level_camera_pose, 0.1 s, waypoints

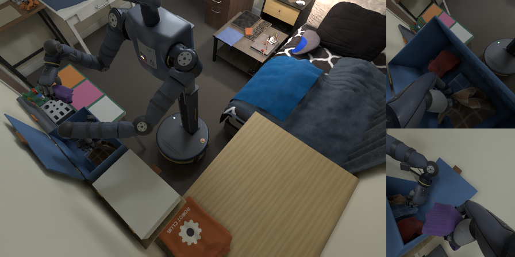R -682 806 579, -7 93 -37, -16 -38 -91, 20, tips 15 29 125, 21 64 126, 4 64 125, -13 59 122, -28 60 109. L -539 978 380, 34 88 -32, 64 -47 -61, 0, tips 15 -38 125, 20 -52 126, 5 -50 126, -12 -47 121, -28 -49 110. Base. Camera 1310, -3 90 44, 100 3 0
R329702395493593463484462409020t500500500i500500500m500500500r500500500l500500500 L365745345534588468564453439000t500500500i500500500m500500500r500500500l500500500 B500500500

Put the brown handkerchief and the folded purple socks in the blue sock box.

R329702395493593463483462409017t500503500i500498499m500499498r500501499 L363748347534589469565453440000t504462481i499522490m499509494 B501500500
